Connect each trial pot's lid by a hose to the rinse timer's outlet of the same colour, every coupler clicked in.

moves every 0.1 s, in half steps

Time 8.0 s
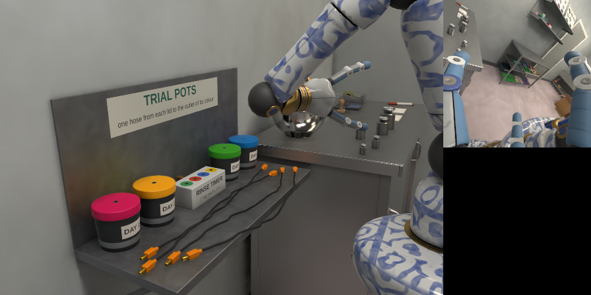C517 R574536475586507550551489414142t500418647i571541647m429541647e577478420

hold
R501502502t500506500i495497500m505497500
R500504504t500512500i490494500m510494500
Rt500511500i490494500m510494500
R499500503t500509499i491495499m509495499
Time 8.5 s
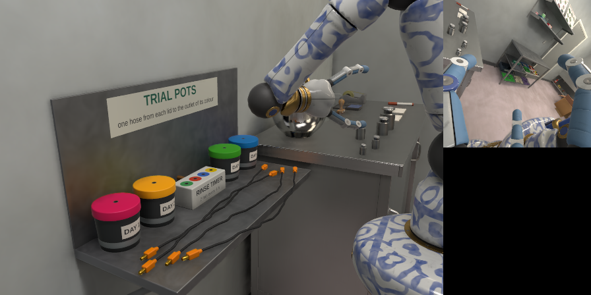C517 R574537476586507550551489414126t500429647i561535647m439535647e576478420

Rt500506500i491495500m509495500
Rt500505500i490495500m510495500
Rt500506500i490494500m510494500
Rt500507500i490494500m510494500
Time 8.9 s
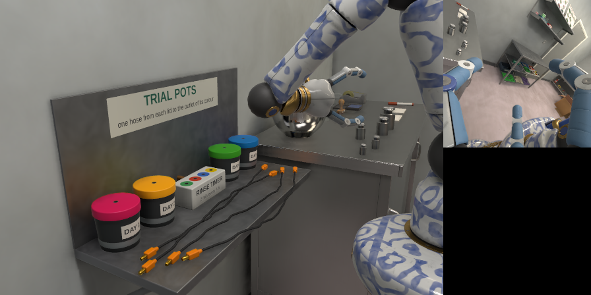C517 R574537476586507550551489414103t500437647i550529647m450529647e576478420

Rt500508500i490494500m510494500 B506497500
Rt500508500i490494500m510494500 B515492500
Rt500508500i490494500m510494500 B526487500
R498502505t500508500i490494500m510494500 B534483500
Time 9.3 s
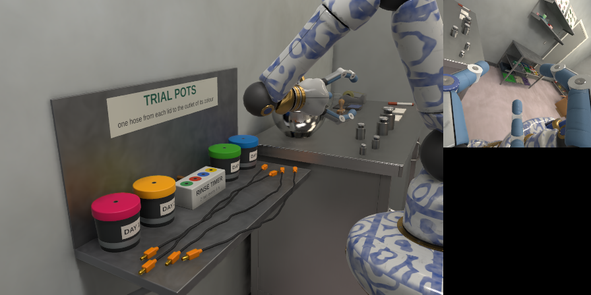C517 R571537481586507550551489415078t500447647i538522647m462522647e573478425

Rt500508500i489494500m511494500 B539481500
Rt500511500i489494500m511494500 B539480500
Rt500512500i490494500m510494500 B536481500
Rt500512500i495497500m505497500 B529485500
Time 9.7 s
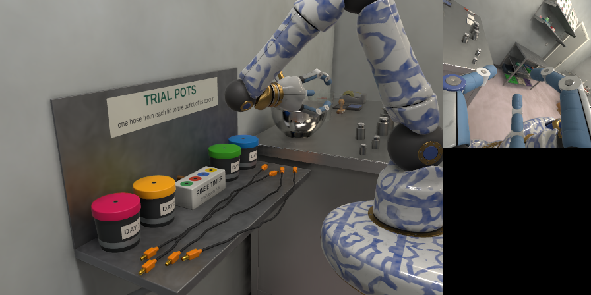C517 R561537496586507550551489414051t500459647i526515647m474515647e563479440

Rt500512500i497498500m503498500 B521490500
Rt500504499i494496498m506496498
Rt500502500i499499500m501499500
Rt500505500
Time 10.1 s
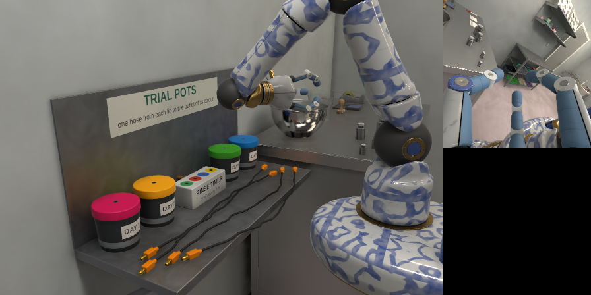C517 R558537501586507550550489414037t500468646i521512646m479512646e560479445

Rt500511497i489494495m511494495
Rt500501500i501501500m499501500
Rt500500501
hold
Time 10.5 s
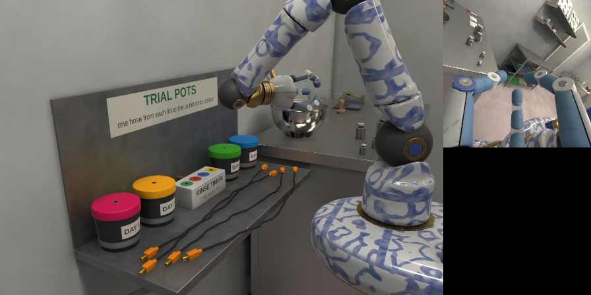C517 R558537501586507550551489414032t500473646i519511646m481511646e560479445

hold
hold
hold
R500502506503498501500
R501506523511496506500
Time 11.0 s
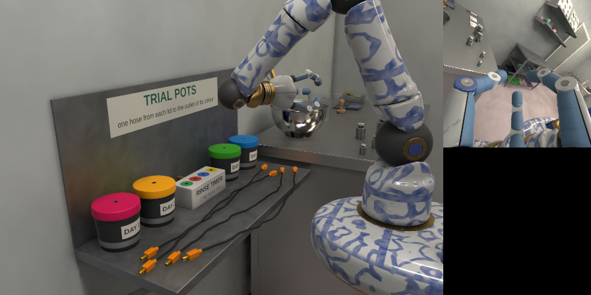C517 R558537501586507551551490415036t500474647i522513646m478513646e560479445

R502510549522490513500
R505516576534482521500e499502524
R506524599542476528500e502502536
R505534619545470538500e502504542
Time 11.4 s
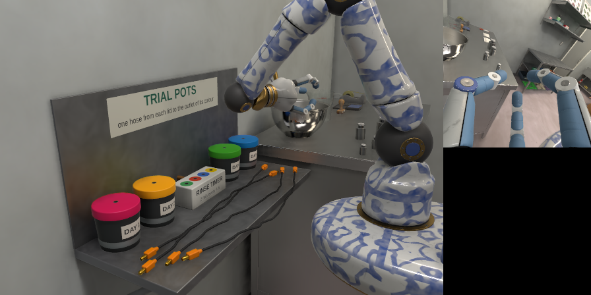C517 R559540516579506561559516421036t500474647i522513646m478513646e559479450

R503542630547464546500e504504546
R504552632543460554500e509504550
R506566627533458560500e515504554
R506584616521458567500e523504556
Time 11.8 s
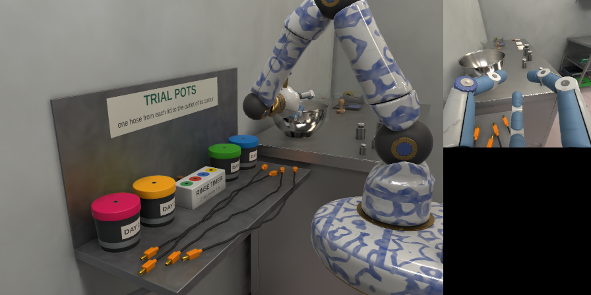C517 R559551544559509580562559448036t500474647i522513646m478513646e560481460

R509598598510462572500e529502555
R511608571496468575500e534502553
R515614543484476573500e539502549
R518614518476486568500e542502546
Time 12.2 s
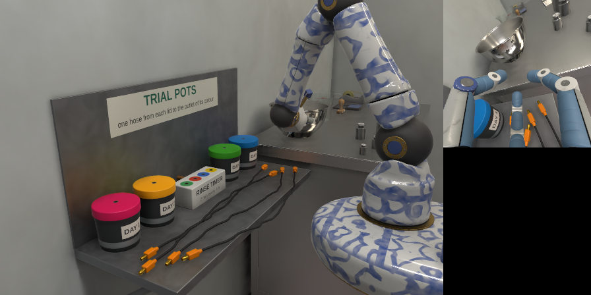C517 R560573560530531590534585459036t500474647i522513646m478513646e565482472

R521608498469494562500
R521596483468500554500
R522580474470502542500
R516558476476504531500
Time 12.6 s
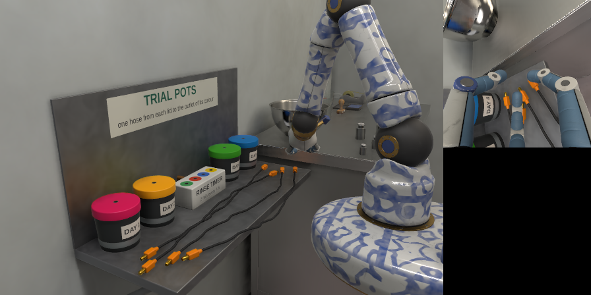C517 R564594558512557581502582443036t500474647i522513646m478513646e572483479

R512536482482504520500
R506518489489502511500
hold
hold
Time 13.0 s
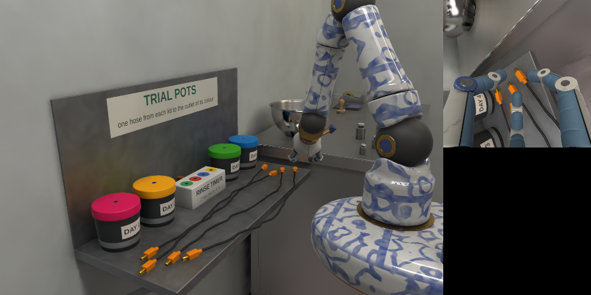C517 R565599555507564576493576436036t500474647i522513646m478513646e575483481

hold
R496506510t500503499i498499499m502499499
R492514518t500507498i493496498m507496498
R489520526t500502499i498499499m502499499
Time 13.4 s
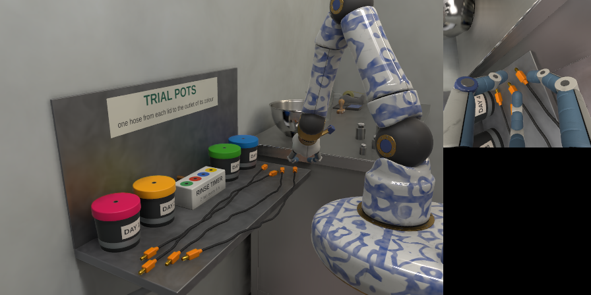C517 R564601557507565576494576436030t500477646i520512646m480512646e574484483

R489522526t500498501i501501501m499500501
R487522527t500497501
R487524527i502501501m498501501
R488526524
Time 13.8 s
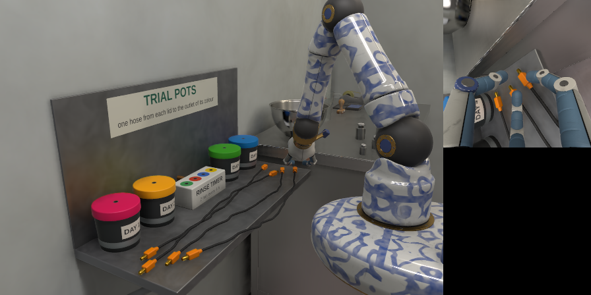C517 R562606563507565576494576436032t500476647i521512646m479512646e571489489

R491528521502500499500
R494528513
R496528506
R499520503
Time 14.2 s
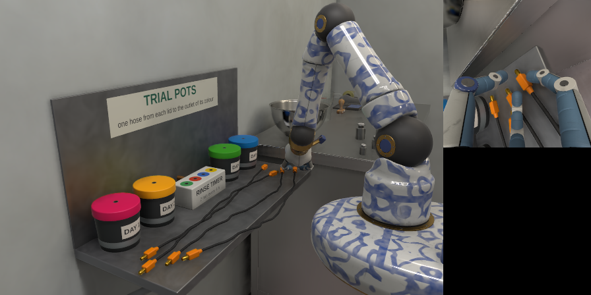C517 R560612566508564576494577436033t500476647i521512646m479512647e568494494

R501512502t500503500i498499500m502499500
R500506500t500508500i493496500m507496500
R498506501t500509500i492495500m508495500
Rt500504498i494496497m506497497
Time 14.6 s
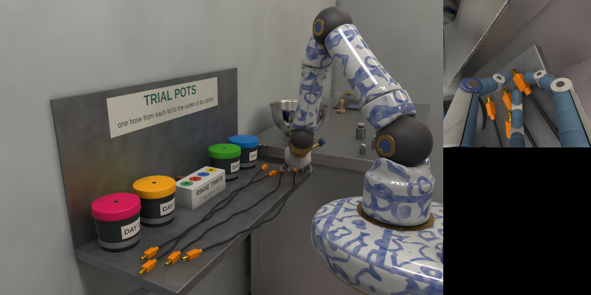C517 R560614566508564577494577436021t500482647i516509647m484509647e568496496

R500504500t500501500i499499500m502499500
Rt500501500i499500500m501500500
Rt500507498i491496497m509495497
Rt500512494i484491491m516491491
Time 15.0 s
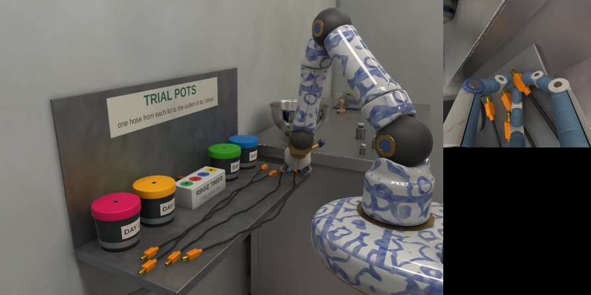C517 R560614566508564576494577436015t500486646i514507646m486507646e567496496

Rt500514493i480489488m520489488
Rt500509495i481492489m519492489
Rt500505497
R500496500t500504498i481494489
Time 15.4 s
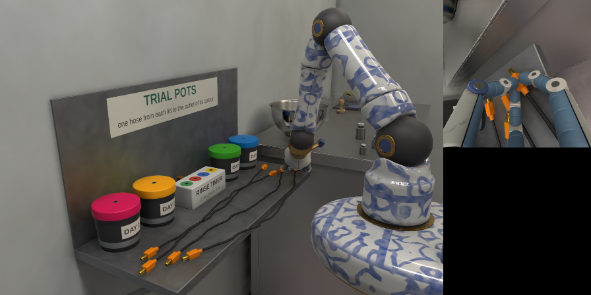C517 R560614566508564576494577436006t500494642i513503645m487503645e568496496

R500490500m519494489
R499480498500504504500
R497466499496510512500
R496452502494516522500
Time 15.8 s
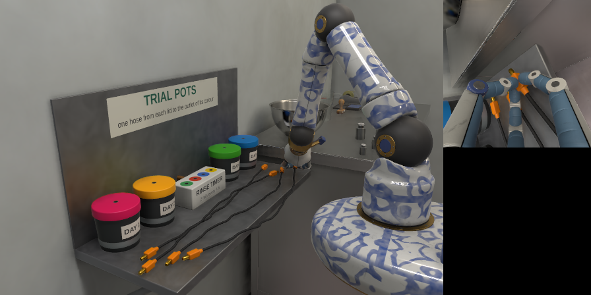C517 R560610566508565576489576436006t500494642i513503645m487503645e569493493

R495442504492522533500i481495489m519495489
R493438505491528541500
R490438506489530543500
R489438509487528542500i480495489
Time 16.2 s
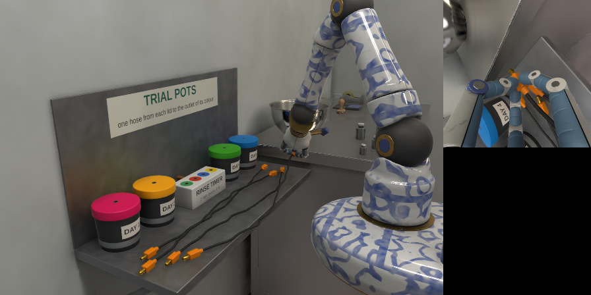C517 R558598567503571570458564436006t500494642i513503645m487503645e576484484

R485440510485528543500
R480444510484526541500e506480461
R477452512486522536500e514486477
R477458513489520530500
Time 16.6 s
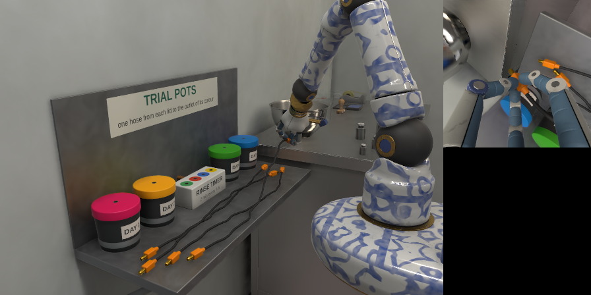C517 R554587568494578562431542441006t500494642i513504645m487503645e579480476

R476460516487522531500m520495489
R471458518483524537500
R463460519480526541500
R457464522478526541500t500503498i479496488
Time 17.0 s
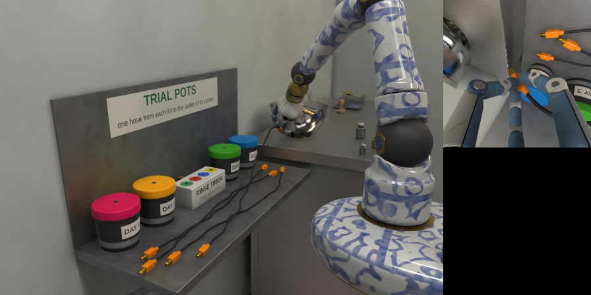C517 R548578572484582555414516451006t500494642i513504645m488504645e590480479

R451470524476526542500
R450478525475528540500
R448486525475528540500
R444492527475528538500t500503499
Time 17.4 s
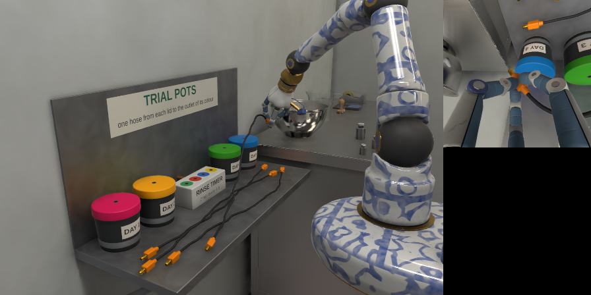C517 R537573576470584545406483469006t500494642i513504645m488504645e595484487

R445498529475528538500
R445504529474530536500
R448512527474530536500m520495488
R454516525473530535500
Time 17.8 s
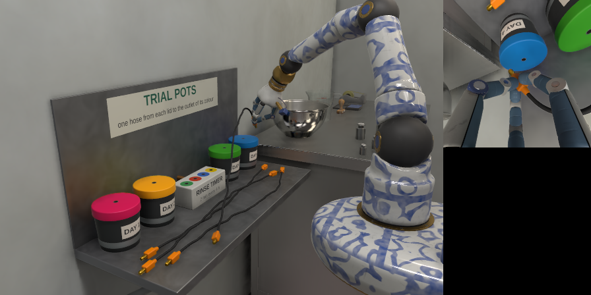C517 R525574582457583537411456495006t500494642i513504645m488504645e596491497

R461516520472532533500i479497488
R468516517472532533500
R479514513477530529500i478497488
R489510509480524521500
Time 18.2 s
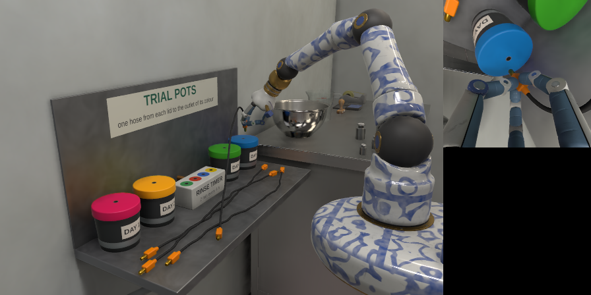C517 R518577586447579532425439525006t500494642i513504645m488504645e596497504

R493504503488514513500
R497500499494506507500
R502500499
hold
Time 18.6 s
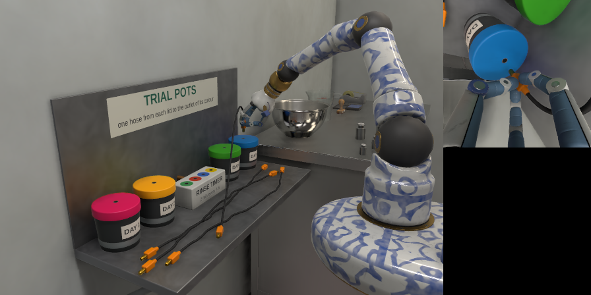C517 R517577586444577531430436533006t500494642i513504645m488504645e596499505

hold
Rm521496488
R499502498t500502499
R498514494
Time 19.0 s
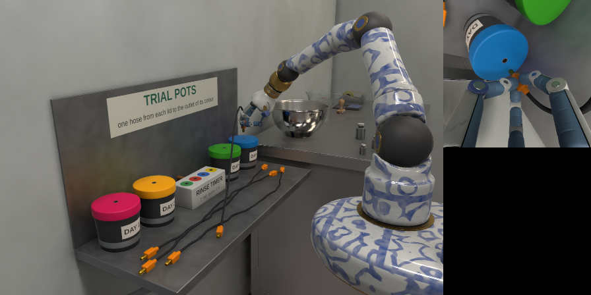C517 R517578586444577531430436533006t500494642i513504645m488504645e596499505

R497522493
R498522496497500499500
R499520498
R498514501
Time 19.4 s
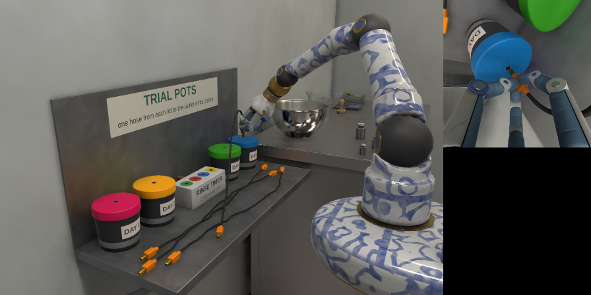C517 R517582585445578530430437534006t500494642i513504645m488504645e596500506

R499512503i477498487
R499510503
R499512503i478498488
R498512501m520496489
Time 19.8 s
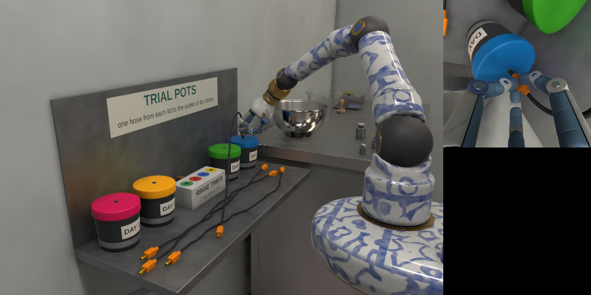C517 R516584586445578530430437534006t500494642i513505645m487504645e596501507

R498516501t500501500
R498512501
Rm521495488
hold
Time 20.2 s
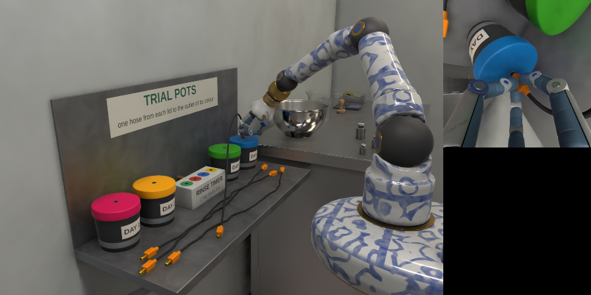C517 R516586586445578530430437534006t500494642i513505645m487505645e596502508

hold
Rt500505498i472493482m526491483
R498510501t500508495i468490477m531489477
R498514501t500509495i468490476
R498518501
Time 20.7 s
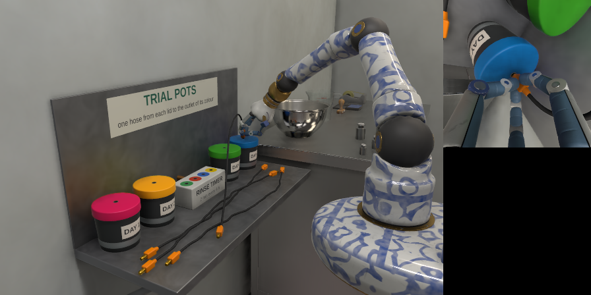C517 R517587585445578530430437534005t500495641i512505645m488505644e596502508

R496520502t500508495
R496520502m531489477
R496520502t500507496i469491478
R496524502m530489479
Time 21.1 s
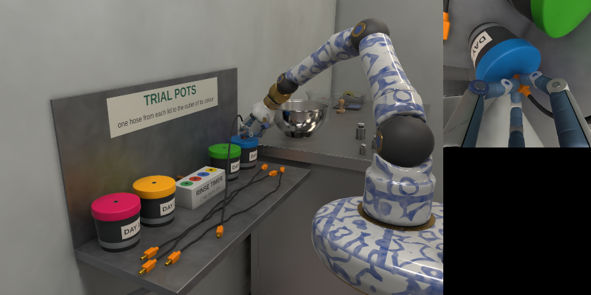C517 R517588585444577530430437533005t500496641i512505644m488505644e596503509

R496528502t500511493i473486480m527486480
R494532502
R493532503t500508495
R491528504t500504498
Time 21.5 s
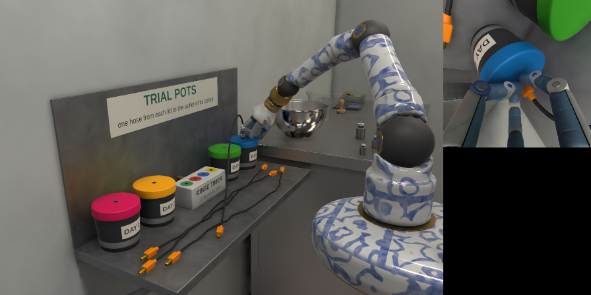C517 R517590585444577531430436533002t500502636i513504644m488501643e596504509

R491532504t500503499
R491536504m526490482
R495504504500500500500
hold
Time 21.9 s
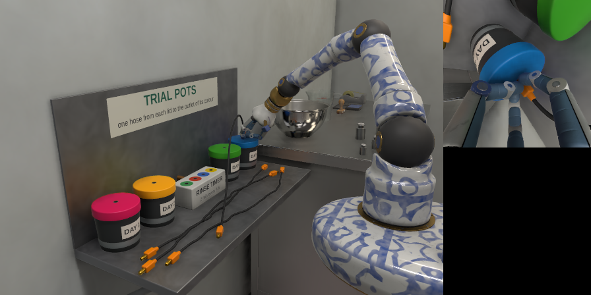C517 R517590585444577531431436533001t500501637i513503644m488500643e597503509

hold
Rt500504498
hold
hold
R497504503498500496500i474489482m524490482
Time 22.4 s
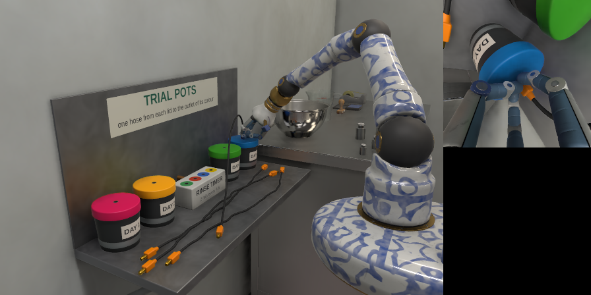C517 R517589585444577531431436533001t500501637i512501644m488500643e597503509

R499500503496500495500t500496502i483494489m516495490
R501496502491500484500t500482507i499503499m500504499
R503488501487500473500t500474509i509512503m489511503
R503478501484500466500t500476509i511514504m488512504
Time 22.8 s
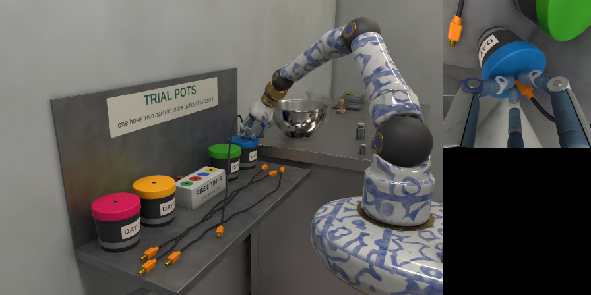C517 R518588585455585525423448537017t500484643i516506645m484504644e590502508

R506474500486502471500t500485505i513512504m489511504
R514482492503500507500t500490503i506505501m496507501
R523488482521500541500t500497501i501501500
R538482461519500537500t500501500
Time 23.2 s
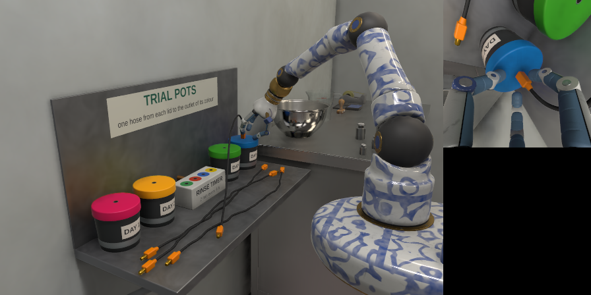C517 R522585583447580529428440535038t500472647i524514647m477513646e594499505

R540476439
R526482414499496503500
R517490398493490499500
R506500392485482495500
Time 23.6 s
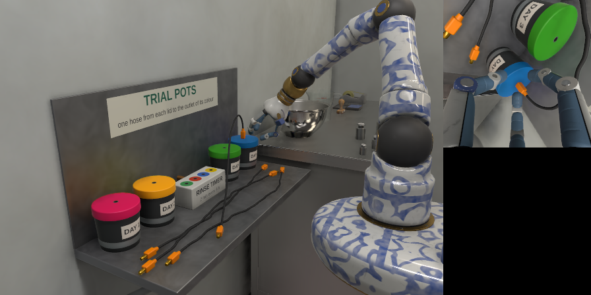C517 R526581565444579526428438532037t500474647i523513647m477513646e605490495

R494504390482476492500
R486508391479474491500
R482510391479474491500
R475514391477474492500
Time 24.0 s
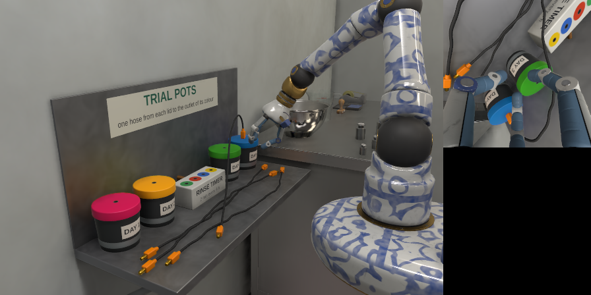C517 R524583542446584506419447526037t500474647i523513647m477513646e605486489

R472516393478476494500
R470516394478476494500
R471516395478474494500
R467518397478474494500
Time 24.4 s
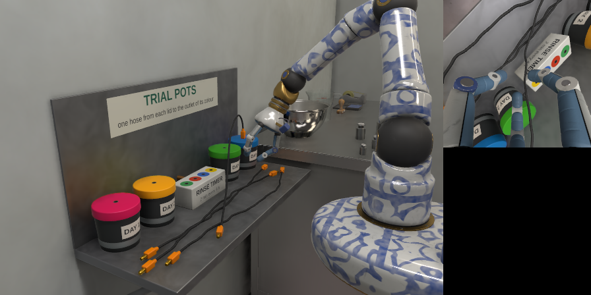C517 R518586519451586484413454519037t500474647i523513647m477513646e602485488

R465520398476476495500
R463520398476476495500
R463522398477476496500
R461524399480476497500
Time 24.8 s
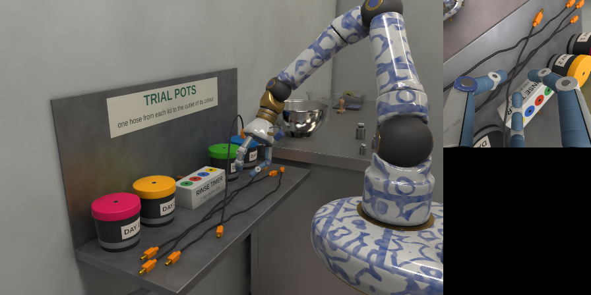C517 R511591497459583463409460511037t500474647i523513647m477513646e596488493

R460526402480476497500
R458528402477476496500
R455532406477476496500
R457538416478476498500
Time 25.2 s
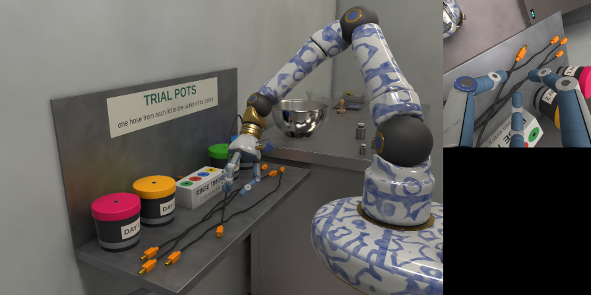C517 R502597476470577444407463500037t500474647i523513647m477513646e586495501

R460542428478478500500
R467544451478478500500
R475544469478478500500
R484534487483482500500
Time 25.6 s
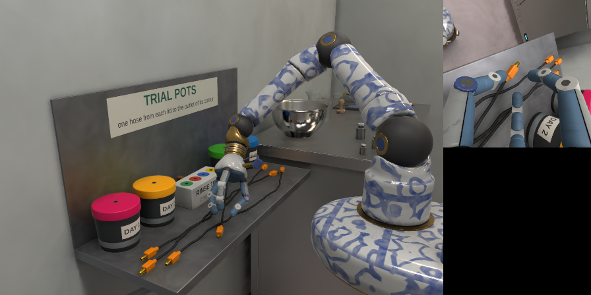C517 R496606466480567428407463491037t500474647i523513647m477513646e574510511

R492524497487486501500
hold
hold
R500500500
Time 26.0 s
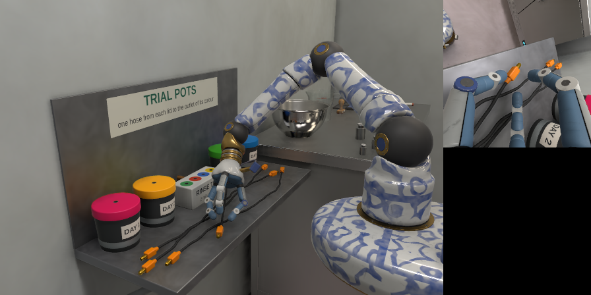C517 R496608466483564425408462488037t500474647i523513647m477513646e571517514

hold
R499500498t500501500i498499500m501499501
R498500484t500503499i496498499m503498499
R495504472t500509497i490494496m509494496
R493516473t500501500i499500500m501499500
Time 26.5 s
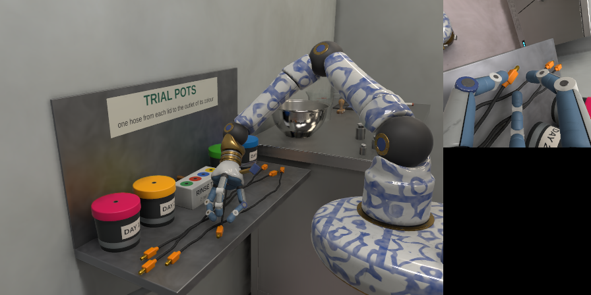C517 R495608463483564425408462488028t500478646i519511645m481511645e570517513

R495526483501500502500t500497501i502501501
R499526492
R501518497t500502501i499499501m500500501
R500510500t500509500i493496500m506497500
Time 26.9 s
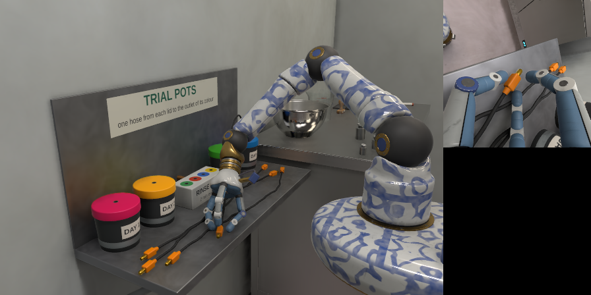C517 R495613461483564425408462488031t500476647i520512646m480512646e568520514

R496506502t500507500i495497500
Rt500505498i493496498m506495498
R500504500t500502500i499499500m500499500
Rt500499500i497498500
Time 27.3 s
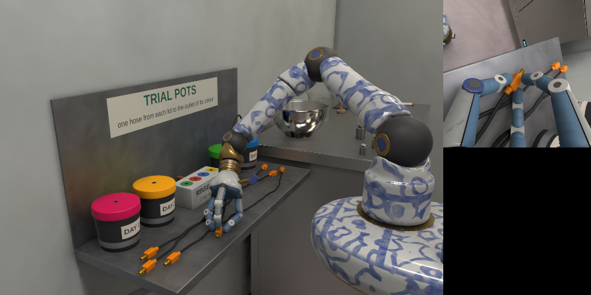C517 R494614461483564425408462488016t500484646i513508646m486510646e567520514

Rt500501500i499499500m501498500
Rt500508497i490495495m509493496
Rt500514493i484491490m516489491
Rt500516492i483490489m517487489
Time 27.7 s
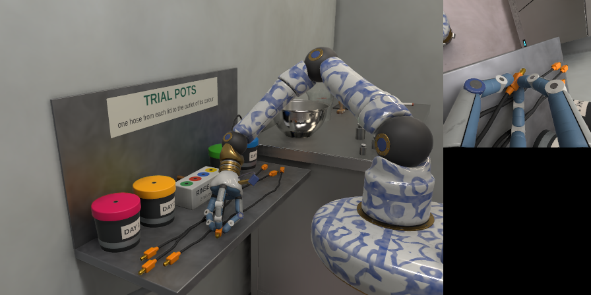C517 R494614461483564425408462488009t500486646i507504643m489510645e567520514

hold
Ri489493493
R500494500m517487489
R500482500
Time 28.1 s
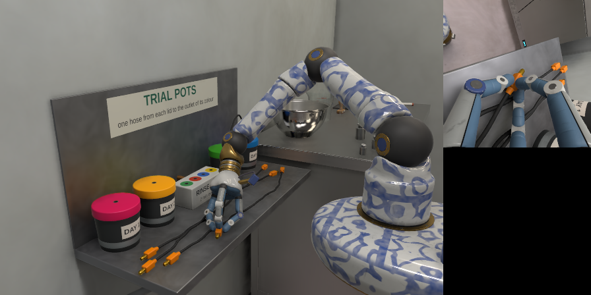C517 R494614461483564425408462488007t500486646i505503642m489510645e567520514

R500462504507496506500t500512494i492495495m514488491
R500442511516490513500t500510495i498499499m510489493
R500428522527484519500e531428466
R500422532536478524500e537420457
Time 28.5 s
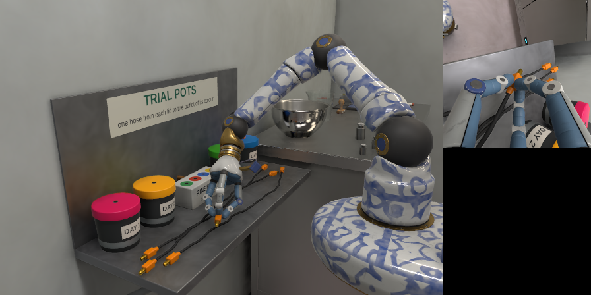C517 R494603463482571432413456478005t500486646i503502641m490510645e571510510

R500424548541476527500e538420450
R499432556545478525500t500512494i496498498m512487492e537428446
R498442565544478523500t500513493i494497496m513486490e534440450
R497452572546478522500t500515492i492496495m515485488e529452454
